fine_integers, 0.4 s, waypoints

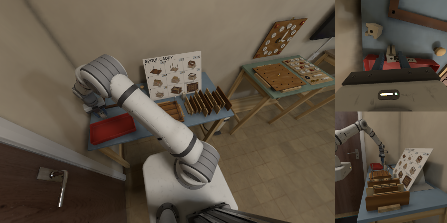R 527 437 63, 0 0 -100, 30 -95 0, 40. Base. Camera -7 132 738, 54 -15 -83, -26 -97 0
52745,43667,6252,-31018,-4827,34,3958,0,0,0

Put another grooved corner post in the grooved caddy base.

52750,43677,5678,-31012,-4825,24,0,-4,0,-1
